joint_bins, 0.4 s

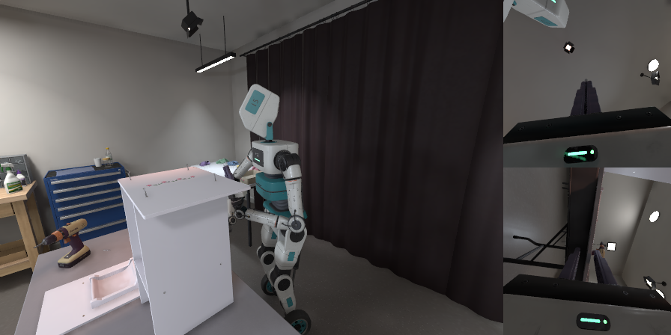R joints 42 19 -120 60 -69 -69 -119, 541 -77 1, 92 38 0, 0 0 100, 35. L joints -3 17 -30 111 15 65 98, 363 126 462, 24 -13 96, 71 -65 -26, 2. Torso joints 399. Base. Camera 543 1204 703, -28 -94 -22, -96 29 -3

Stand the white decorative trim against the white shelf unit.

128 128 128 128 128 128 128 0 128 128 128 128 128 128 128 1 128 128 128 128
